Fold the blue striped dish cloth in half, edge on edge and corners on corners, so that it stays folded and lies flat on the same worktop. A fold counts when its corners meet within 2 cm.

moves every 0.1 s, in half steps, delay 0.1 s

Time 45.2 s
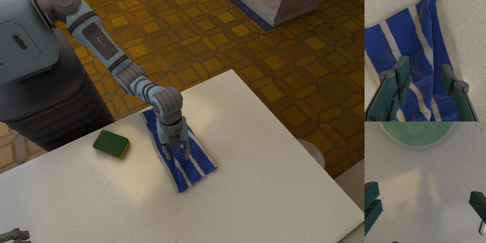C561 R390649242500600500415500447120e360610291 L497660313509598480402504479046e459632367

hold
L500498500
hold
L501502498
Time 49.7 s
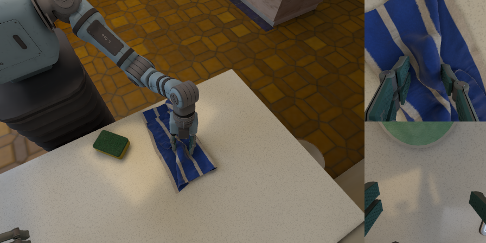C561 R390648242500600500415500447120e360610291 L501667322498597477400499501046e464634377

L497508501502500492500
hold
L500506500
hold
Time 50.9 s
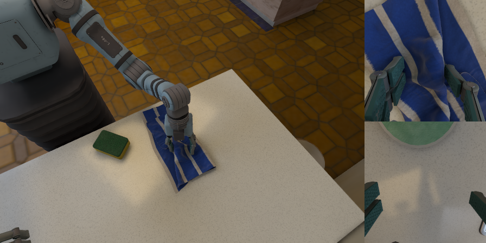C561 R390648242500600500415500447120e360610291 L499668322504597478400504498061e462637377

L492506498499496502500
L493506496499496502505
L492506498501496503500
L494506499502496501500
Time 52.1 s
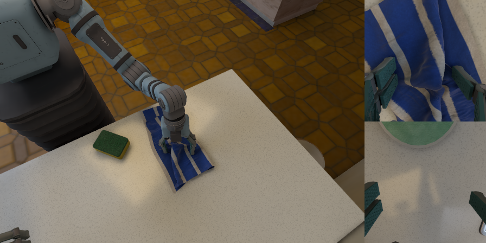C561 R390648242500600500415500448120e360610291 L497669321504597478400503494086e461638377

L493506496500496500505
L493508496
L495506497501498503504
L494506499501498503500
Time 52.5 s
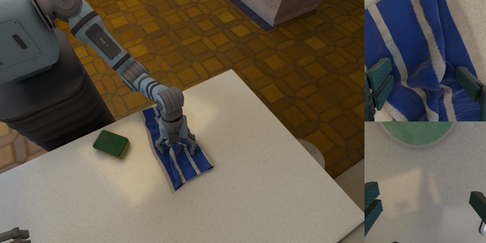C561 R390648242500600500415500447120e360610291 L495670321504597478400502492098e460639376

L495506497500498500505
L495508497
L494506499499498502504
L494508499
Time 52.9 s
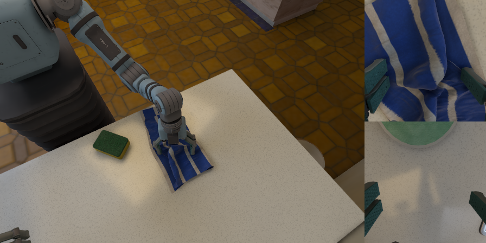C561 R390648242500600500415500447120e360610291 L494671320504597478400502491109e459640376

L495506497500498500504
L495508497
L495506497
hold
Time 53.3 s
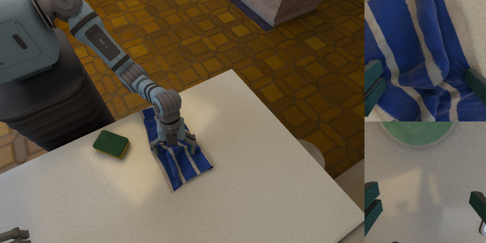C561 R390648242500600500415500447120e360610291 L493671320504597478401502490113e458640376

hold
hold
L500490500499500502500
L500474500496500502503
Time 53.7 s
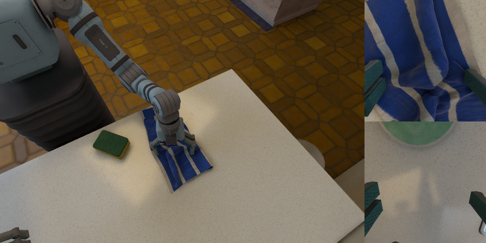C561 R390648242500600500415500447120e360610291 L493671320505597478401502490113e458640376

L500458500492498502500
L495454501489494503500
L490456501488488509500
L484464500487482515500
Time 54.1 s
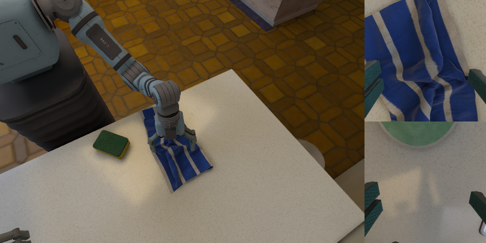C561 R390648242500600500415500448120e360610290 L492662320503596472401499486117e461639378

L479472500484476521500
L479476500481472521500
L479478500483472522500
L478476499488474525500
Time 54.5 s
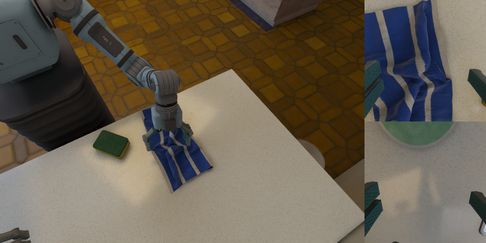C561 R390648242500600500415500447120e360610290 L488657320496592460407483469117e463639384

L478476499493474524500
L477476496498472524500
L477474496498472524500
L479476497496472523500
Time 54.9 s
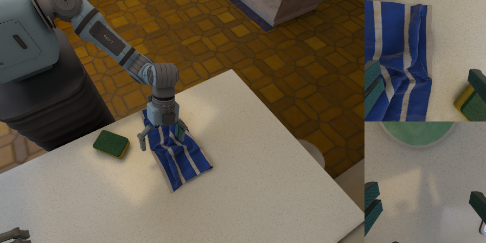C561 R390648242500600500415500448120e360610290 L483652319490589456419467452117e465638385

L479476497496472523500
L479476497497472521500
L478476499497472521500
L478478499495472520500
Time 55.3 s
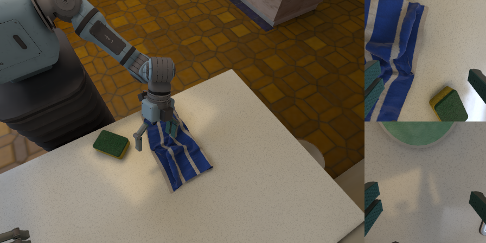C561 R390648242500600500415500447120e360610291 L479647319487586451436455437117e465638386

L482482499493478517500
L488486498493484512500
L494492499496492507500
hold
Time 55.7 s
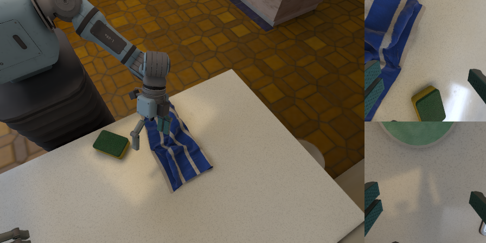C561 R390648242500600500415500447120e360610291 L476644318486583446449447432117e466638388

hold
L504504493502506497497
L508508486503512490490
L512512479505518482500
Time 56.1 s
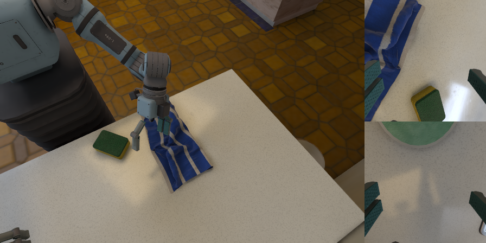C561 R390648242500600500415500447120e360610291 L477644318485584447447448433115e466638387

L515516474504520477489
L516516472500522475500
L516518472500522475492
L519518471505524475500
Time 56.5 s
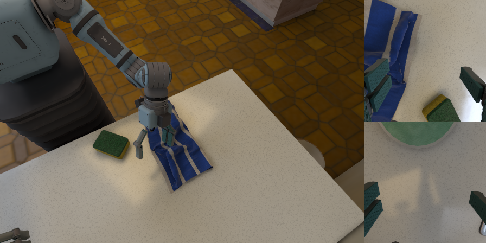C561 R390648242500600500415500447120e360610291 L480648311491587451428460443092e462638378

L518516469512522475493
L518516469515522474500
L515516469514524476493
L517516470511524476500
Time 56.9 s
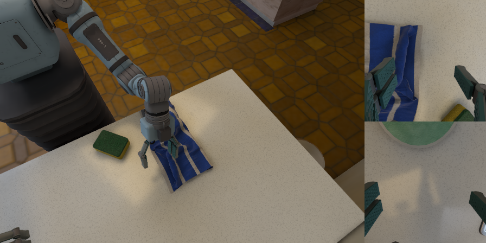C561 R390648242500600500415500447120e360610291 L484652305498592460414478454078e457635368

L517516470508524474492
L517516470506524473500
L516516472508524474493
L518516473508522474500
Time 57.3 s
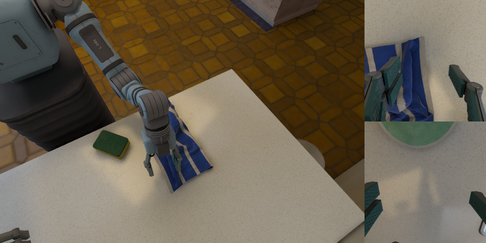C561 R390648242500600500415500447120e360610291 L487656299506594465405495469063e454632361

L516514472507522476497
L514512476505518480500
L510508483503512486500
L505502491500508491500
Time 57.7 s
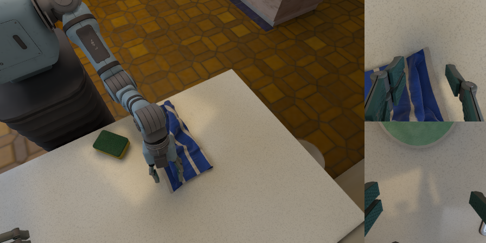C561 R390648242500600500415500447120e360610291 L490659294514594468402509482060e451630358

hold
hold
hold
L507508495502498501487
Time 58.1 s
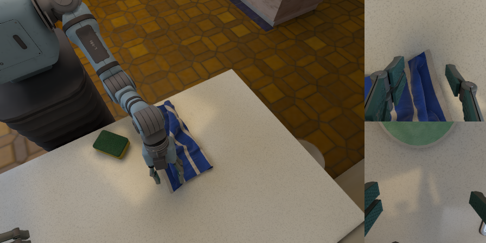C561 R390648242500600500415500447120e360610291 L490658294515593467402510483060e451630358

L516518488505498503472
L521526484507500504500
L521526484506500501485
L515526490
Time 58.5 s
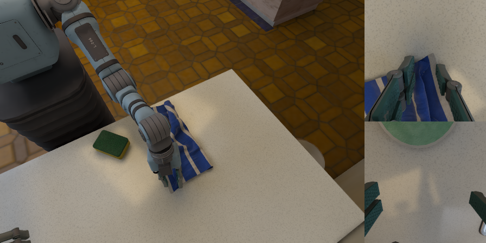C561 R390648242500600500415500447120e360610291 L494663291513595472402509483030e453624355

L506522497500500500500
L502516501
L500512500
hold
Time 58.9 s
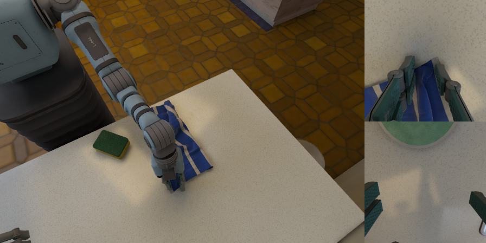C561 R390648242500600500415500447120e360610291 L495667290513595472402508483030e453624355

hold
hold
L502502501501506498493
L503502502502514497490
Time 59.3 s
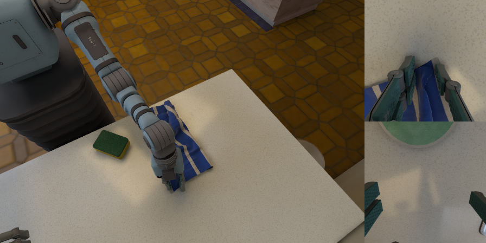C561 R390648242500600500415500447120e360610291 L495667290513595472402509485027e453624355

L505502503503522495490
L505502503503524495490
L506502501503518495500
L507502499502510497495
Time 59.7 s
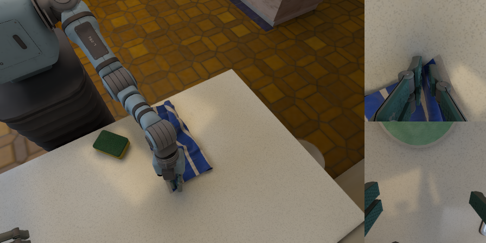C561 R390648242500600500415500447120e360610291 L496667291513595472401513500010e454623355

L509500500501506498495
L509500500501506498500
L507500499499506497500
hold
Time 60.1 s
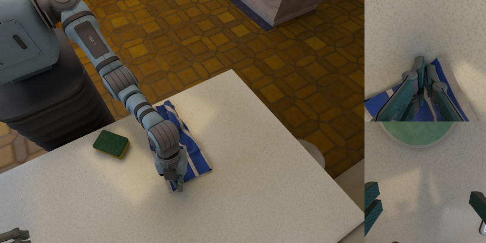C561 R390648242500600500415500447120e360610291 L497668291513595472401514504002e454622354

L500500500500502500500
hold
hold
L503488499498500499500
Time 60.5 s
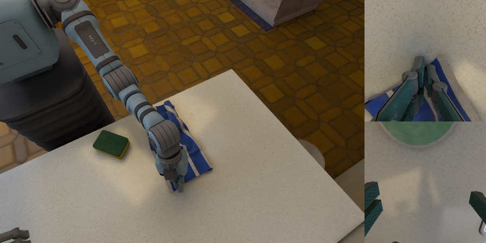C561 R390648242500600500415500447120e360610291 L498667291513595472401515505002e455621354

L505476496497500498500
L506462494495498497500
L507456492494496499500
L510460487492496498500
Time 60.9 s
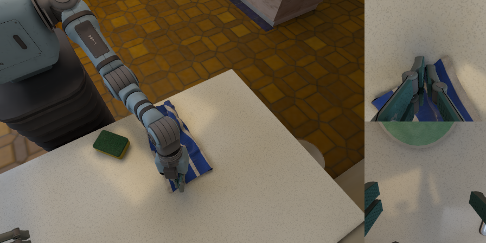C561 R390648242500600500415500447120e360610291 L499661289515594469401516503002e455620354

L513472482492498498500
L512490475490496497500
L512502470489496496500
L510508474490496497500
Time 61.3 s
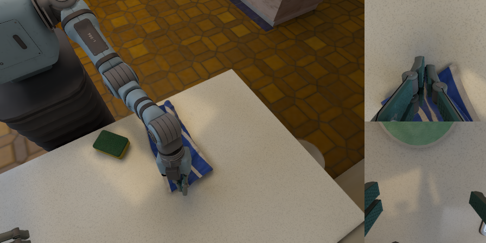C561 R390648242500600500415500447120e360610291 L501658285517592464402518500002e456617353

L509506480492498498500
L503502490495498497500
hold
L500500500
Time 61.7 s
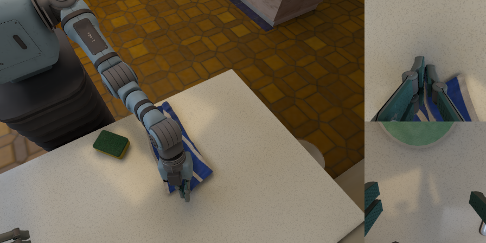C561 R390648242500600500415500447120e360610291 L502659282519590461402520498002e456616352

hold
hold
hold
L491498500502502501500
L482496499503506502500
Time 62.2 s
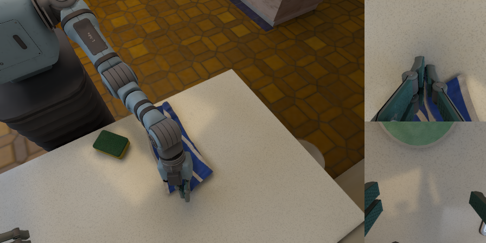C561 R390648242500600500415500447120e360610291 L502659282519590461402520498002e456616352

L475496500504508505500
L472500500506506506500
L477510501505504503500
L483520502
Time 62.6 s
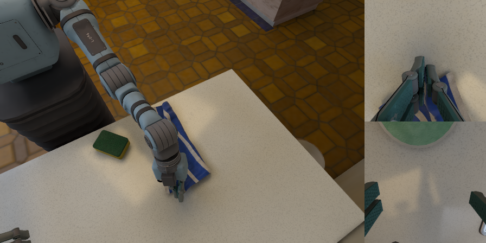C561 R390648242500600500415500447120e360610291 L497659282515592463402517503002e454616351

L489528503502502501500
L494530503
L496526502
L498520503
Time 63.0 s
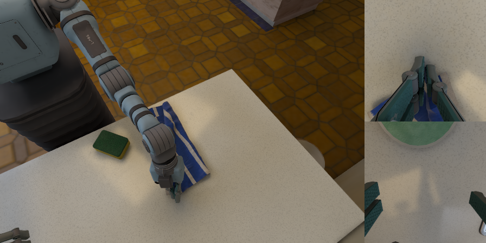C561 R390648242500600500415500447120e360610291 L495664282514592464401517504002e453619352

L501516503
L502512504
hold
hold
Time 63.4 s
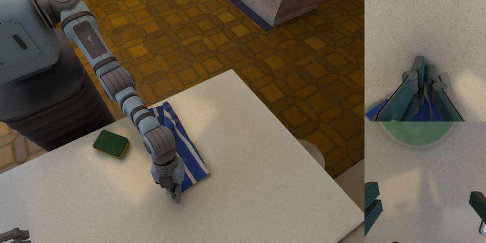C561 R390648242500600500415500447120e360610291 L496667283514592464401517504002e453620353

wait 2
L501498503
L499496506
L498498508
L498502508
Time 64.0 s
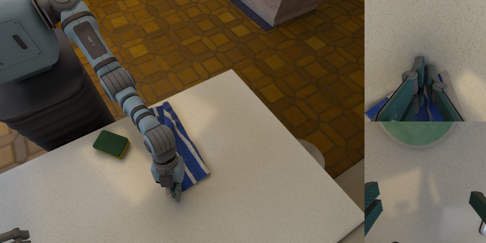C561 R390648242500600500415500447120e360610291 L495667284514592464402517504002e453622353

L499504506
hold
hold
L493500501500500500510
L488500500500498500518
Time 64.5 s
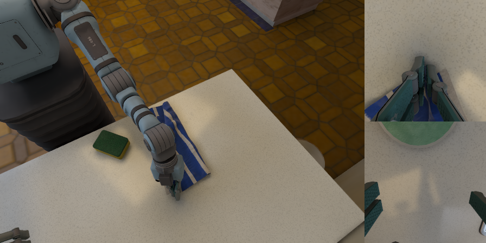C561 R390648242500600500415500447120e360610291 L495667284514592464401517504002e452623354

L488500500498492503500
L491500500497484505513
L494500499498480508500
L494500499498480508508
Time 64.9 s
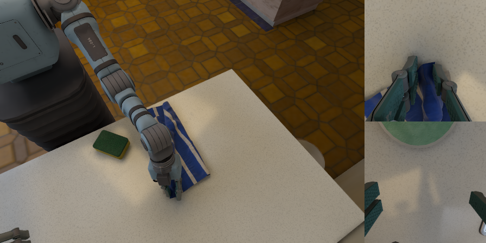C561 R390648242500600500415500447120e360610291 L493667284515592463401515496027e451625354

L493500496498484508500
L493500496497486505500
hold
hold
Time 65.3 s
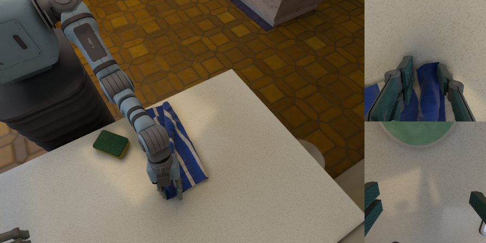C561 R390648242500600500415500447120e360610291 L492667284515592464402510485036e450626354

hold
L500488500500500500503
L500474500500500500508
L500458500
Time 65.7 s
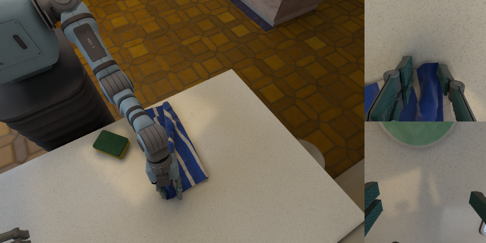C561 R390648242500600500415500448120e360610291 L492665284515592464402510484044e450625353

L502450501500500500510
L503444502
L505442503502500501509
L505448503
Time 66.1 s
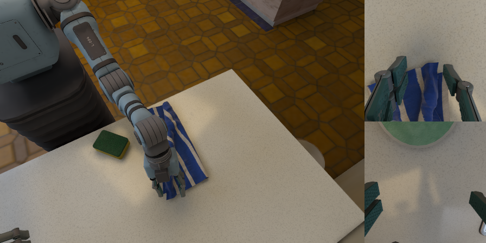C561 R390648242500600500415500447120e360610291 L493654284515592464402510484061e452620352

L505462503
L503480502500500500500
hold
hold
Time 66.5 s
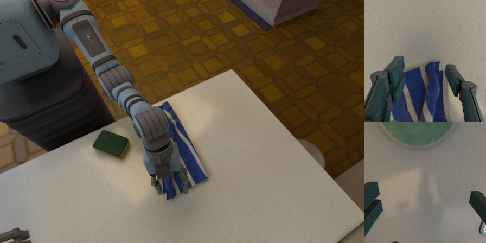C561 R390648242500600500415500447120e360610291 L493648284515592464402510484060e453618351

hold
L495502529497502501500
L489502560496506500500
L485504591495508501500
L482506605495510501497
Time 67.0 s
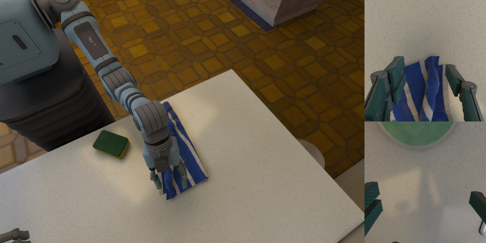C561 R390649242500600500415500447120e360610290 L492648290515591462402510485060e454624355

L484508597496510502500
L486508577499508502500
L488506562501508503500
L488504562499508502500
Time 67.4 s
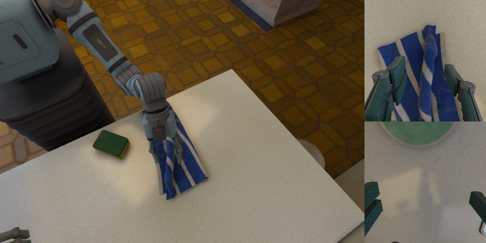C561 R390648242500600500415500447120e360610290 L489649310513589457401510491057e458639374

L486506582501508503500
L482506605505510503500
L481506618510512503500
L481506623514514503500
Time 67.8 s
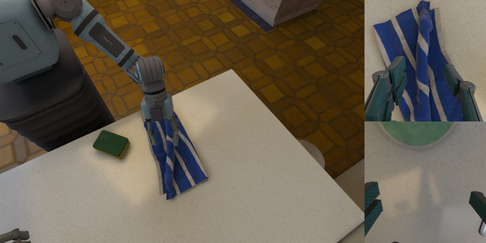C561 R390649242500600500415500448120e360610290 L486650328510590457401510497057e466641397

L480506620518514505500
L480504613518512505500
L482504591516510504500
L485502567513508505500
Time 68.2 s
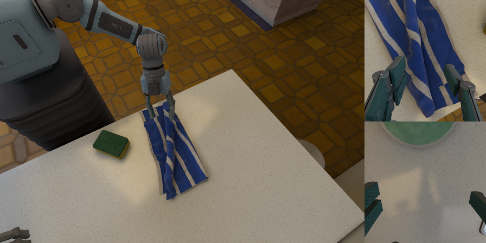C561 R390648242500600500415500447120e360610290 L482651352507593465401509506057e475626425

L490500538
L496500516
hold
hold
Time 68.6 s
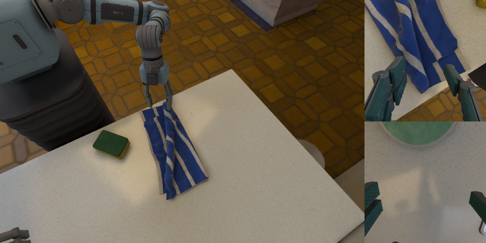C561 R390648242500600500415500448120e360610291 L480651358504595469401507509057e477617433

L502512497500500500492
L503526495499500497482
L504540493496498495500
L502546492496498495497
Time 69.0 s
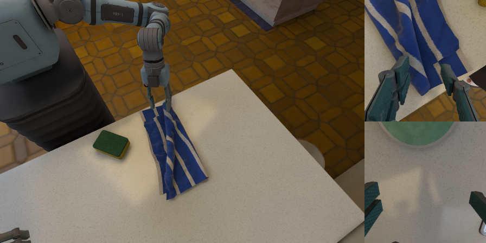C561 R390648242500600500415500447120e360610291 L481655357505595469401508509039e475621432

L501542494498498496500
L502534497498498496500
L501528498
L500522500
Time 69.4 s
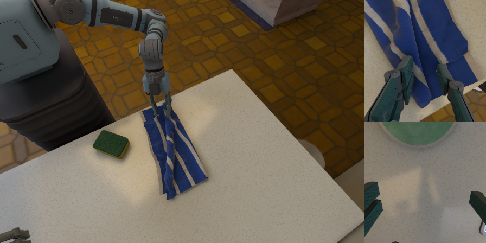C561 R390648242500600500415500447120e360610291 L482664356507594466401510507036e471627433

L500516500
L500510500
L500504500
hold
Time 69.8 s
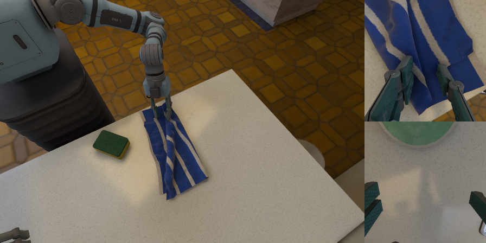C561 R390648242500600500415500447120e360610291 L482667356508594466401511507036e470629433

hold
L502500501501504498494
L503502502502508497488
L504502500502512497500
L504500500500512496491
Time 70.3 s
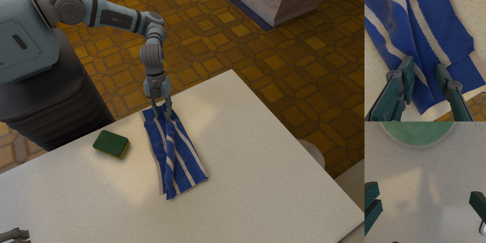C561 R390648242500600500415500447120e360610291 L482667356508594467401512510027e470629433

L504500500501514494500
L503502502502516492494
L504502500501516494500
L504502500501514494497
